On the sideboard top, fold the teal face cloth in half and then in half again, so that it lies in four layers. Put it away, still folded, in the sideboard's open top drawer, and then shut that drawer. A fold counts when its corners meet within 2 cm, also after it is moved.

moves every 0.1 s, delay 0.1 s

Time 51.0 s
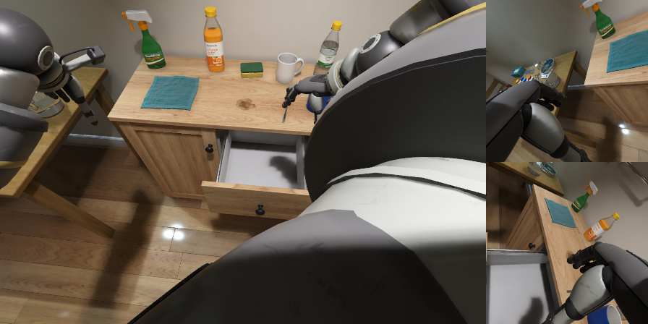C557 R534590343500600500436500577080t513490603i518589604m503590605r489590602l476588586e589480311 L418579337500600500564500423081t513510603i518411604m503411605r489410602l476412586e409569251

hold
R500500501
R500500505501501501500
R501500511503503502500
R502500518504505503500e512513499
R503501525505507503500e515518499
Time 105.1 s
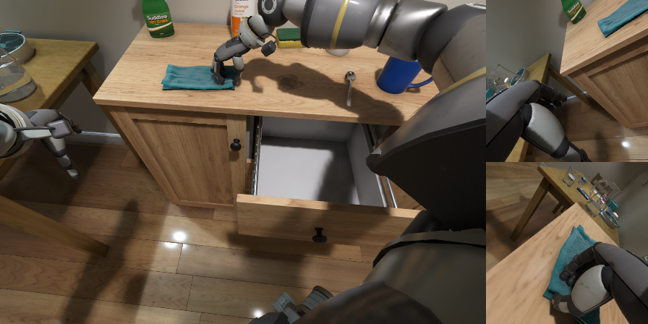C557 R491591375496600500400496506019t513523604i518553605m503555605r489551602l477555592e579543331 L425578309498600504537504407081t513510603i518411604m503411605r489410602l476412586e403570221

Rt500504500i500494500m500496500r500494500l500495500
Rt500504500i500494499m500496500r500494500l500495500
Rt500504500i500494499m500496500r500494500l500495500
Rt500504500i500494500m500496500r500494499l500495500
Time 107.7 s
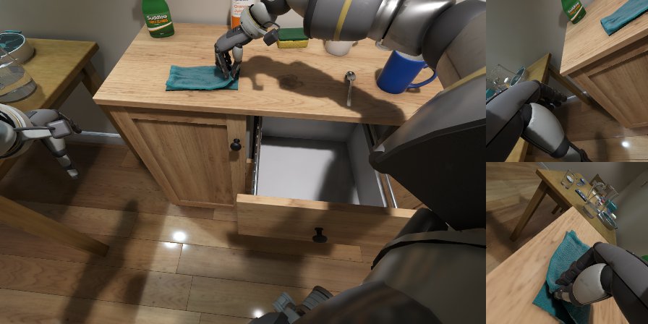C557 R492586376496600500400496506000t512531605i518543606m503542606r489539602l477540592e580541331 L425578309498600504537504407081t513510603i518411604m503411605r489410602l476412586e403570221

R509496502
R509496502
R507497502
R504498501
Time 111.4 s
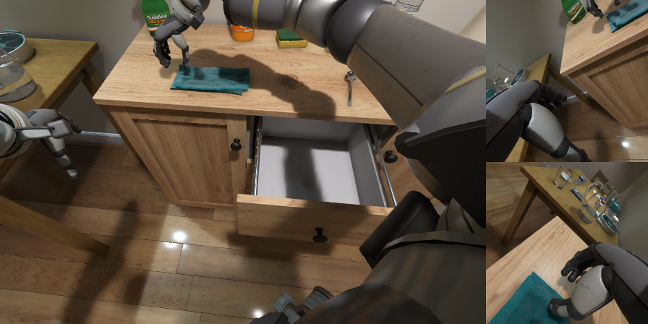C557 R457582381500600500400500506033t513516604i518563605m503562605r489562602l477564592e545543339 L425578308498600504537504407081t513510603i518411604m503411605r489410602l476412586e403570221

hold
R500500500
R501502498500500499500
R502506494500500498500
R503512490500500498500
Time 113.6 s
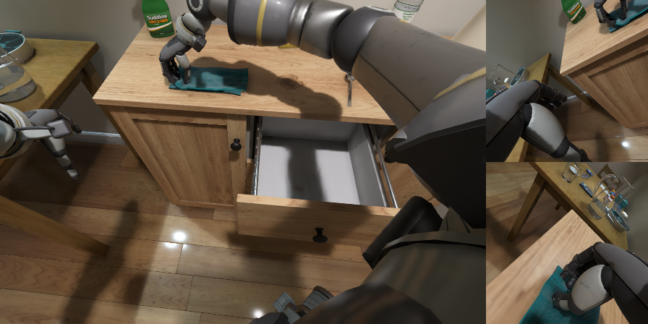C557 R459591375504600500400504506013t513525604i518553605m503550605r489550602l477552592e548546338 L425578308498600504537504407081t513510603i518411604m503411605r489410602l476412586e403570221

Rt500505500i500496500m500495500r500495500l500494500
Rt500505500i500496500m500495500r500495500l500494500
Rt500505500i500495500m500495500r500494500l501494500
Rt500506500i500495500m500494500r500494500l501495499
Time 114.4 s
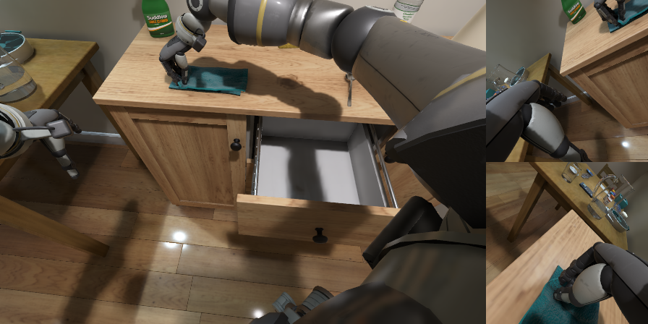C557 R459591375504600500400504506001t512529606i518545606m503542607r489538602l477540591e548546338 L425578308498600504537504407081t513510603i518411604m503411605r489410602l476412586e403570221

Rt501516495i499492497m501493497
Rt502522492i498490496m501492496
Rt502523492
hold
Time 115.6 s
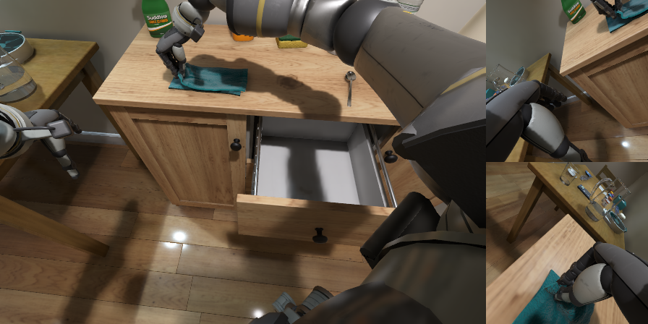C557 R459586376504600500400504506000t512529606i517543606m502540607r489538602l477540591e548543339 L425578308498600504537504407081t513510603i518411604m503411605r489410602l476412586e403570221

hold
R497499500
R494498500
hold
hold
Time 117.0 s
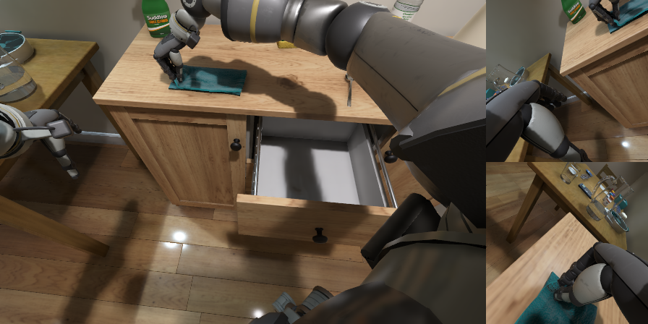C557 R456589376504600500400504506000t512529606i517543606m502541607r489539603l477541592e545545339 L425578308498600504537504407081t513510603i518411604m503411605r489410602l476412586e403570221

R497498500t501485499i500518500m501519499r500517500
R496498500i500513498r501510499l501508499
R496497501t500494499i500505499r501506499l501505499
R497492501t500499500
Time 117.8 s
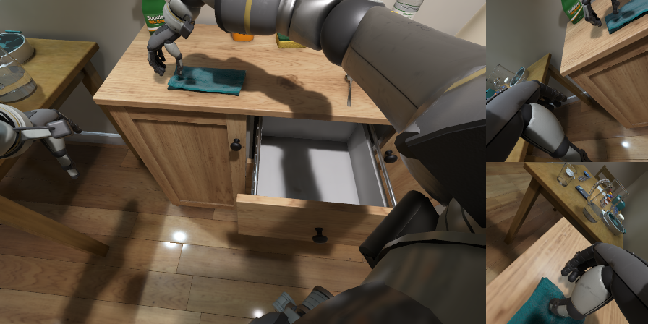C557 R454584377503600500400503508033t513516605i518563605m503563605r490562602l476564592e543543339 L425578309498600504537504407081t513510603i518411604m503411605r489410602l476412586e403570221

R503498512500503502500
R502500507500502501500
hold
R500500500
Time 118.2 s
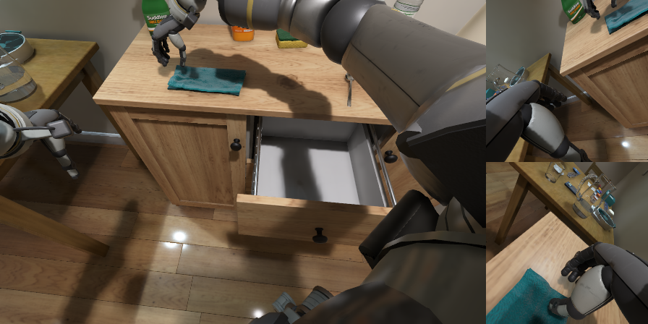C557 R455582383500600500401500513033t513516605i518563605m503563605r490562602l476564592e543542339 L425578308498600504537504407081t513510603i518411604m503411605r489410602l476412586e403570221

hold
R501500500
R505500498
R511500496
R522501494
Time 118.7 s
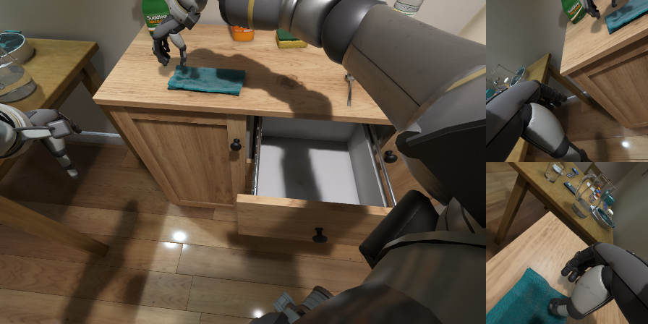C557 R456582383500600500401500513033t513516605i518563605m503563605r490562602l476564592e544543339 L425578308498600504537504407081t513510603i518411604m503411605r489410602l476412586e403570221

R533502491500500501500
R541503489e547497494
R545502488500499502500
R546502487
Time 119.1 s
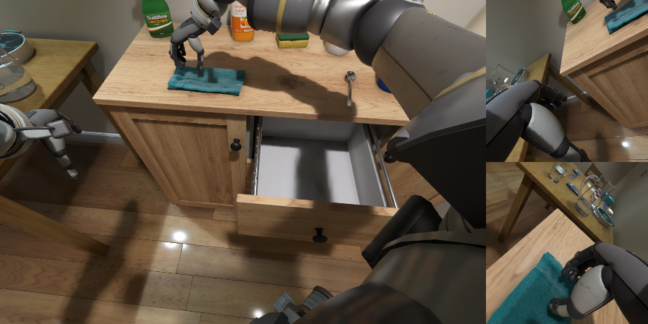C557 R469583379499600500401499513033t513516605i518563605m503563605r490562602l476564592e559542338 L425578308498600504537504407081t513510603i518411604m503411605r489410602l476412586e403570221

R547502486500500501500
R544503487500500501500
R540505488
R528511492500500501500
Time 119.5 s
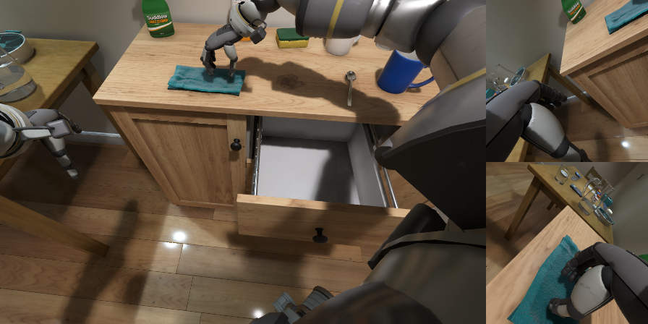C557 R489584374497600501401497513033t513516605i518563605m503563605r490562602l476564592e579540332 L425578308498600504537504407081t513510603i518411604m503411605r489410602l476412586e403570221

R515516496
R506515499
R502511500
R500505500
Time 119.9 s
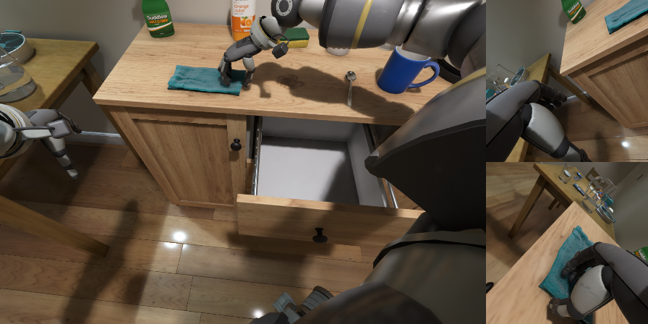C557 R497590371496600501401496513033t513516605i518563605m503563605r490562602l476564592e587539328 L426578308498600504537504407081t513510603i518411604m503411605r489410602l476412586e403570221

R499502500
hold
Rt500504500i500497500m500497500r500496500l501497500
Rt500506500i500496500m500495500r500494500l501496500
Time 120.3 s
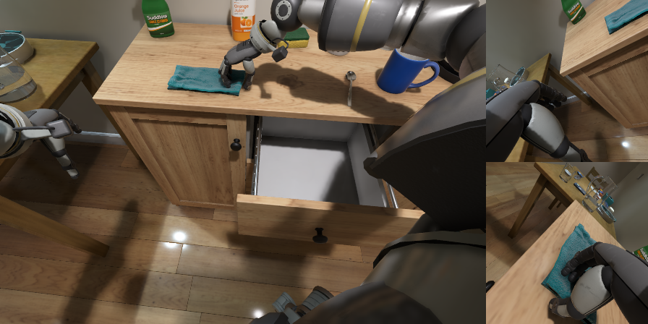C557 R497591371496600501401496513033t513516605i518563605m503563605r490562602l476564592e586539328 L425578308498600504537504407081t513510603i518411604m503411605r489410602l476412586e403570221

Ri500496500l500496500
Rt500505500i500496500m500495500r500494500l500496500
Rt500504500i500496500m500495500r500494500l500495500
Rt499504500i500496500r500494500l500495500
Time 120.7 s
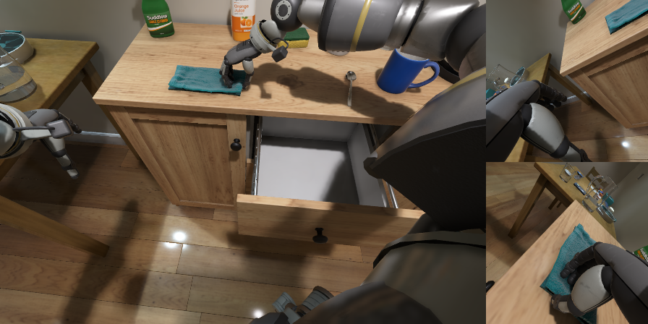C557 R497591371496600501401496513023t513522605i518558605m503558605r490556603l477560592e586539328 L425578308498600504537504407081t513510603i518411604m503411605r489410602l476412586e403570221

Rt499504500i500496500m500495500r500494500l500495500
Rt500504500i500495500m500495500r500494500l500494500
Rt500505500i500495500m500495500r500494500l500494500
Rt500505500i500495500m500495500r500494499l500494500
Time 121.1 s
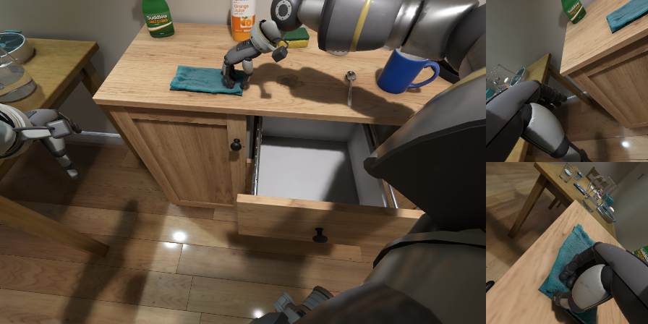C557 R497591371496600501401496513013t512527605i518554605m503552605r490549603l477553592e586539328 L425578308498600504537504407081t513510603i518411604m503411605r489410602l476412586e403570221

Rt500505500i500495500m500495500r500494499l500494500
Rt500505500i500495500m501495500r500494500l500494500
Rt500506500i500494500m501494500r500495500l500494500
Rt500507500i500493500m500494500l501494499
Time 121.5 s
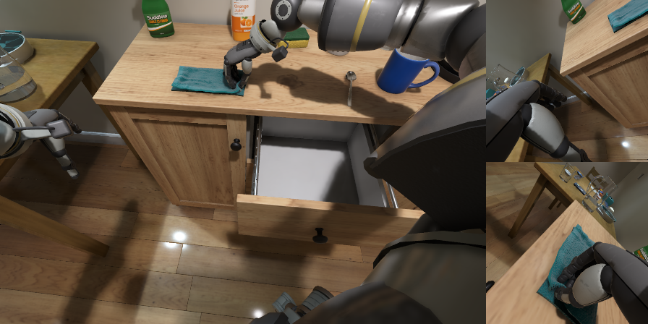C557 R497591371496600501401496513004t513531605i518549606m503547606r490541602l476546592e586539328 L425578308498600504537504407081t513510603i518411604m503411605r489410602l476412586e403570221

Rt500508499i500492499m500493499
Rt500505499i500491498m500492499
Rt501511497i499493498m501494498
Rt502519495i499491497m501493497
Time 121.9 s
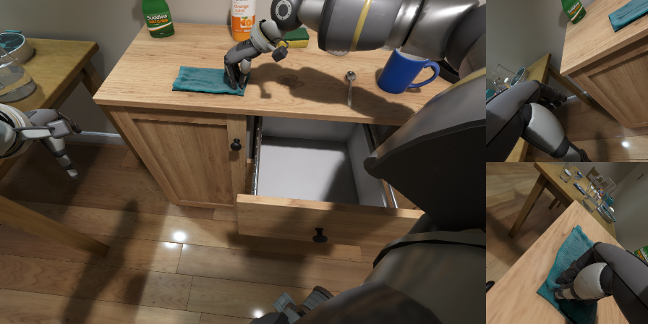C557 R497591371496600501401496513001t512531607i518545606m503544607r490538602l477540591e586539328 L425578308498600504537504407081t513510603i518411604m503411605r489410602l476412586e403570221

Rt502525492i498489496m501492496
Rt503526491i498488495m500492495
R501498500
R501493499
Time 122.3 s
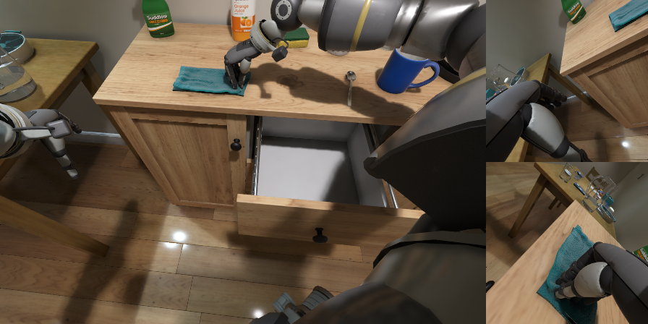C557 R497591371496600501401496513000t511532606i517544606m503543607r490538602l477540591e586539328 L425578308498600504537504407081t513510603i518411604m503411605r489410602l476412586e403570221

R502489499
R504488498t504524492
R504492498
R503496499
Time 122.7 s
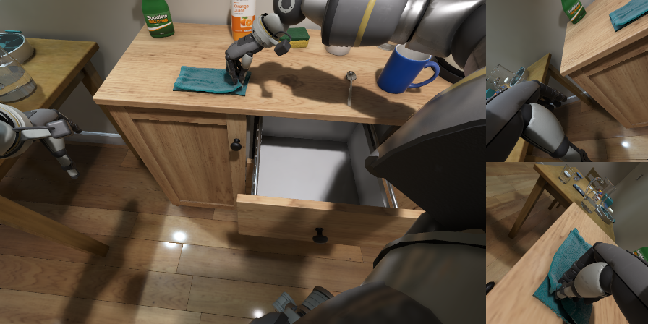C557 R498587371496600501401496513000t510533606i515546606m501544607r490538602l477540591e588538328 L425578308498600504537504407081t513510603i518411604m503411605r489410602l476412586e403570221

hold
R500500500
hold
R501502499
R503505498
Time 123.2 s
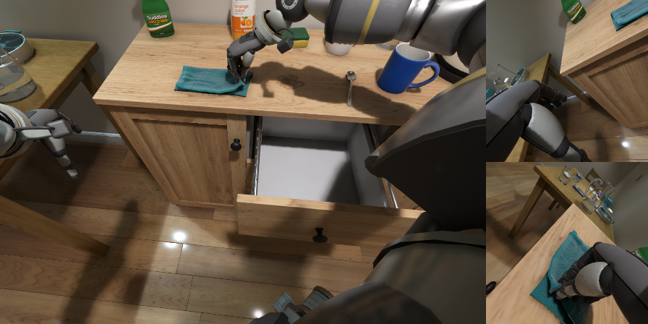C557 R499586371496600501401496513000t510533606i515546606m501544607r490538602l477540591e589537327 L425578308498600504537504407081t513510603i518411604m503411605r489410602l476412586e403570221

R504507497
R505508497
R505506498t504520494i502488496m502493497r500502501l499502501
R504502499t503506498i502499499m501504498r499511501l497511502
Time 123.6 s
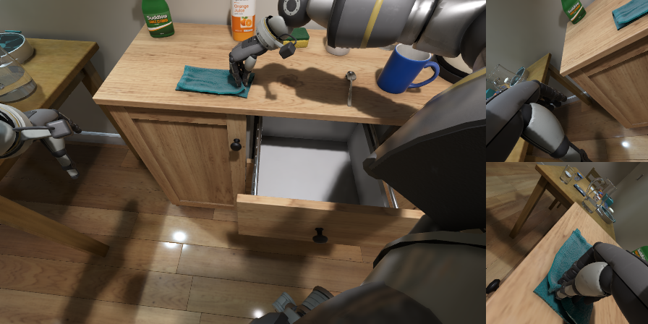C557 R500589370496600501401496513000t510533606i515546606m501544607r490538602l477540591e590537326 L425578308498600504537504407081t513510603i518411604m503411605r489410602l476412586e403570221

R504499500t502489499i502512500m501514499r499519502l498520501
R504498500t501484498i500517499m501515499r500523501l500521500
R503498500t501481498i500514498m502515499r501515499l502513499
R503499500t500489499i500510498m501508499l501507499
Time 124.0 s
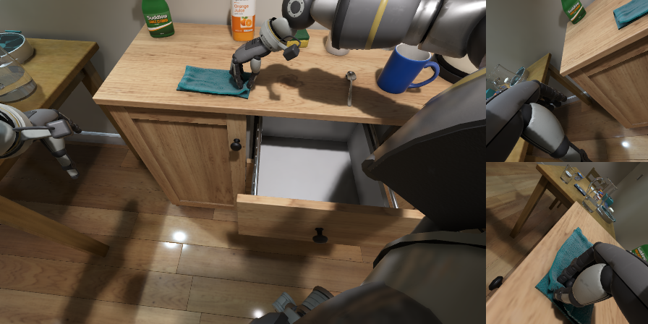C557 R502589369496600501401496513015t512526605i518553607m502554606r489555604l475557593e591537326 L425578308498600504537504407081t513510603i518411604m503411605r489410602l476412586e403570221

R503494500t500496500i500504500l501503499
R503486500
R494480502
R480479505e484500511
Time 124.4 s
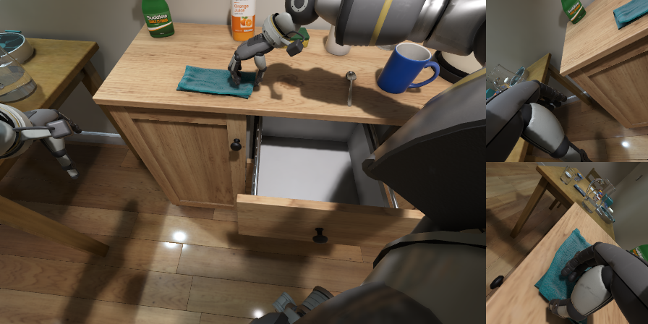C557 R503586369496600501401496513034t513516605i518563605m503562605r490562602l476564592e592536325 L425578308498600504537504407081t513510603i518411604m503411605r489410602l476412586e403570221

R465486510500500499500e470505518
R454496513500500498500
R448503513
R446505514500500499500
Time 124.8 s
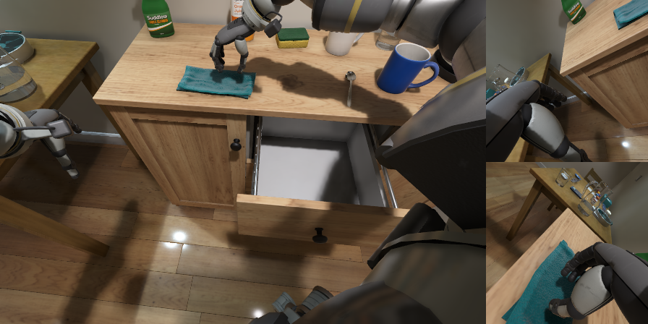C557 R490580373497600500401497513034t513516605i518563606m503562605r490562602l477564592e580538332 L425578309498600504537504407081t513510603i518411604m503411605r489410602l476412586e403570221

R448504514500500498500
R452504513
R461503510
R473502507
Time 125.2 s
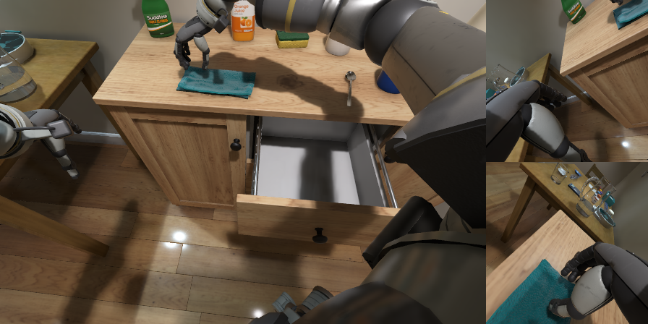C557 R468582379500600500401500512034t513516605i518563606m503562605r490562602l477564592e558543338 L425578308498600504537504407081t513510603i518411604m503411605r489410602l476412586e403570221

R486501504
R495500501
R499500500500500500500
hold
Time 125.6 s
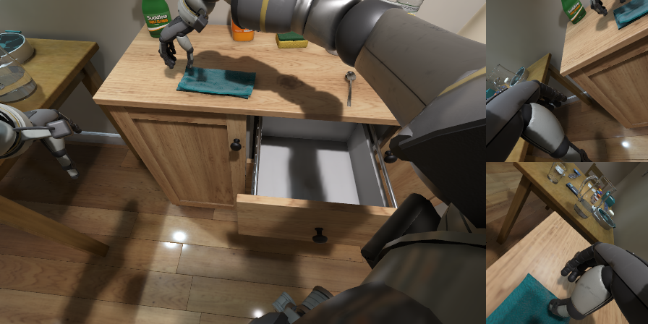C557 R460583381500600500401500513034t513516605i518563606m503562605r490562602l477564592e549544339 L425578308498600504537504407081t513510603i518411604m503411605r489410602l476412586e403570221

hold
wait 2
R501500500
hold
hold
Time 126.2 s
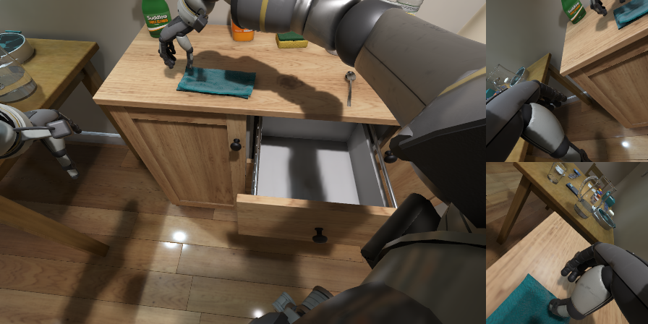C557 R460583381500600500401500513034t513516605i518563606m503562605r490562602l477564592e549544339 L425578308498600504537504407081t513510603i518411604m503411605r489410602l476412586e403570221

hold
R503505500e503498500
R505511501500501500500
R506518501500503500500
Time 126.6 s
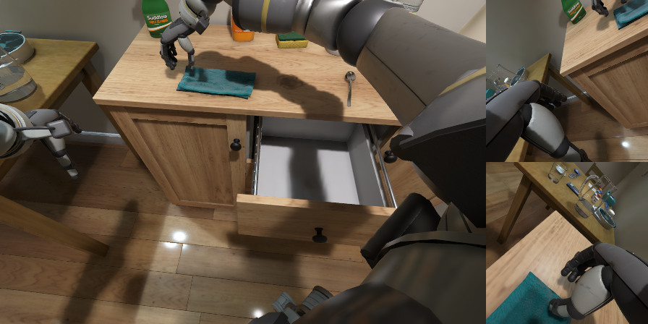C557 R461584381500600500401500513034t513516605i518563606m503562605r490563602l477564592e550543339 L425578309498600504537504407081t513510603i518411604m503411605r489410602l476412586e403570221

R505523501
R503519501
R502511500500501500500t500503500i500497500m500499500r500498500l500498500
R503505499t500504499i500498499m500499500r500496500l500496500
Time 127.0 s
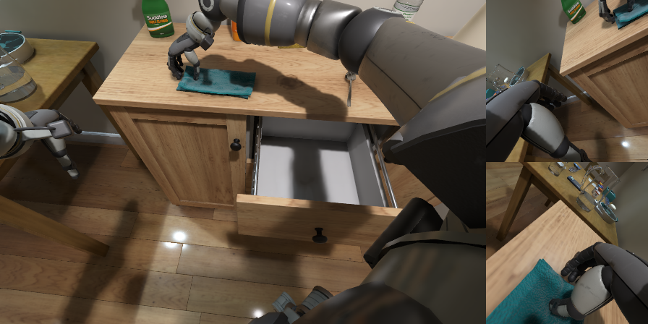C557 R462592381500600500401500515034t513516605i518563606m503562605r490562602l477564592e551546338 L425578309498600504537504407081t513510603i518411604m503411605r489410602l476412586e403570221

R505504499t501508499i500496499r500494500l500494500
R505504500t500502500i500497500m500498500r500498500l500498500
R505503499t500502500i500497500m500496500r500497500l500497500
R506503498t500502501i500497501r500497500l500497500
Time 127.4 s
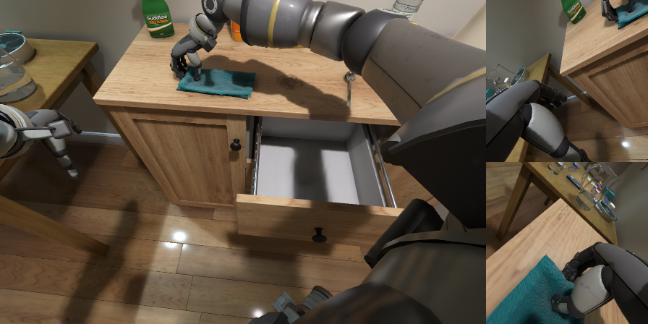C557 R464592381500600500401500516025t513522604i518559605m503561605r490558602l476560592e553547338 L425579309498600504537504407081t513510603i518411604m503411605r489410602l476412586e403570221

R507503499i500496500m500496500r500495500l500495500
R507503499t500500501i500495500m500496500r500496500l500495500
R506503499t500500501i500495500m500495500r500497500
R504503499m500495500
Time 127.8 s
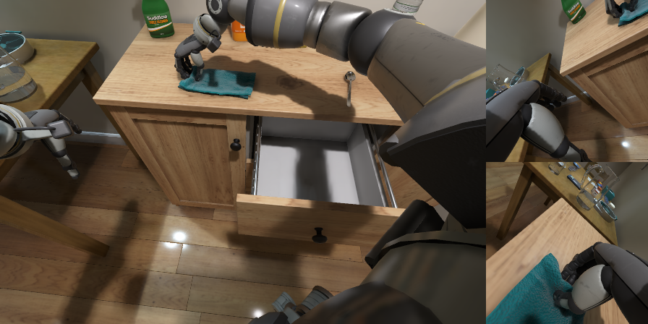C557 R466592381500600500401500516014t513528603i518554605m503556605r490553602l476554592e555547338 L425578309498600504537504407081t513510603i518411604m503411605r489410602l476412586e403570221

Rt500501500i500498499m500499500r500496500l501497500
Rt501507498i500494498m500498499r500495500l501496500
Rt501512496i500491497m500496498l500496500
hold
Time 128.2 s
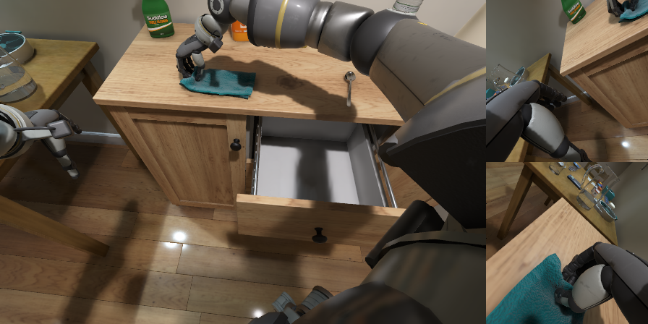C557 R467592381500600500401500516009t513531603i518551605m503553605r490549602l477551592e556547338 L425578309498600504537504407081t513510603i518411604m503411605r489410602l476412586e403570221

R500502500m500497499
R501497500
R502491499r500499500l500499500
R504482499
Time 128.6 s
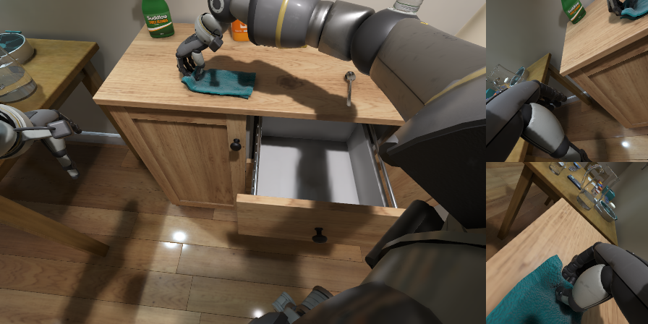C557 R467591380500600500401500516005t513532603i518550605m503551604r490548602l476549592e556546337 L425578309498600504537504407081t513510603i518411604m503411605r489410602l476412586e403570221

R508474499
R515470498
R522470497e522484499
R530478495t501509497
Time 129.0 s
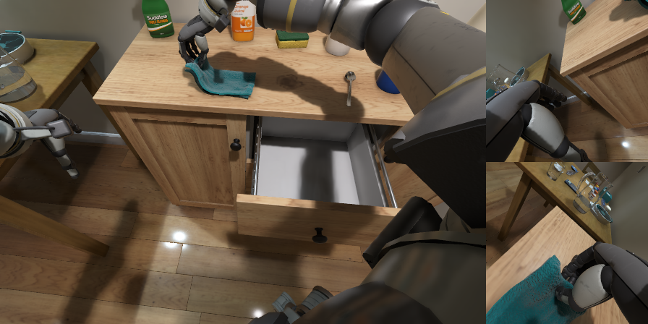C557 R472580380500600500401500516005t513533603i518550605m503551604r490547603l476548592e560543338 L425578309498600504537504407081t513510603i518411604m503411605r489410602l476412586e403570221

R535488495
R535502495i499492498m500498500r500499500
R531513495
R524519496t501510497
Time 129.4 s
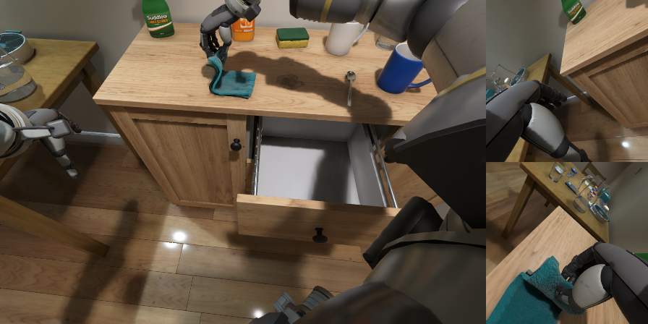C557 R487577377500600500401500516005t513533603i518550605m503551605r490547603l476548592e574538335 L425578308498600504537504407081t513510603i518411604m503411605r489410602l476412586e403570221

R518519498m500497499r500499500l500499500
R513517499t501511496i500492497r500498500
R508512499i500491497m500496499l501498500
R504506499
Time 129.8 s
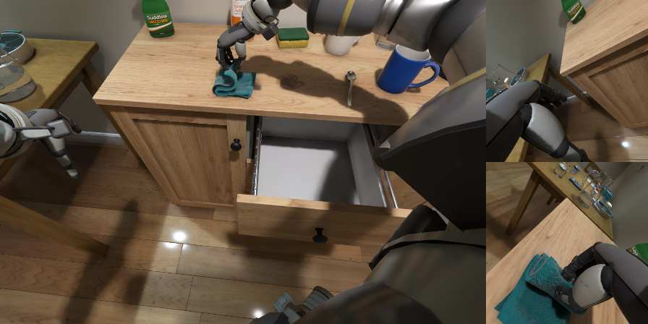C557 R494584376500600500401500516005t513533603i518550605m503551605r490546603l476547592e581539331 L425578308498600504537504407081t513510603i518411604m503411605r489410602l476412586e403570221

hold
Rt501511496
hold
Ri499491497
Rt501512496
hold
R499501500
Ri500490497r500499499l500499500
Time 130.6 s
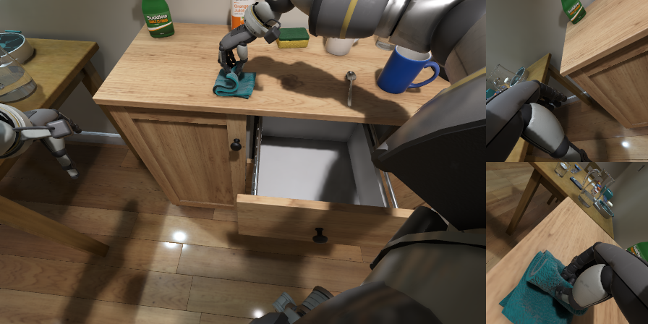C557 R494585376500600500401500516004t513533604i518550605m503550605r490545603l477546592e582539331 L425578308498600504537504407081t513510603i518411604m503411605r489410602l476412586e403570221

hold
Rm500496499
Rt501513495r500499500
R501500500
R503501500
R504501500m501496498r500499500
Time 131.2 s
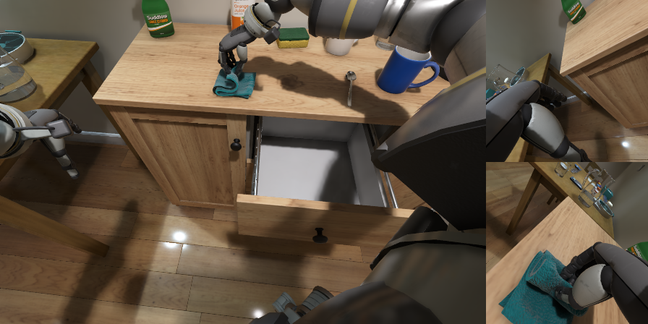C557 R495586376500600500401500516004t513532604i518549606m503549605r490544602l477545592e582539331 L425578308498600504537504407081t513510603i518411604m503411605r489410602l476412586e403570221

R505502500
R505501499t501511496i499492497m500498498r500501500l499501500
R505500499t500500499i499500499m500504500r500508501l499508501
R505499500t499488500i499509499m500511500r500513500l499512501
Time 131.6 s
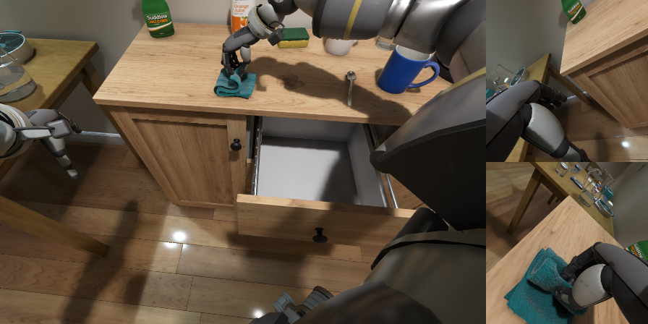C557 R497586376500600500401500516004t513532604i518550606m503550605r489544602l477546592e583539330 L425578308498600504537504407081t513510603i518411604m503411605r489410602l476412586e403570221

R505499500t499484501i499512500m500512501r500515500l500515500
R504499499t500484501i500513500m500509500r500509499l500510500
R504499499t500492500i500506500r500508500l501508499
R504496499r500504500
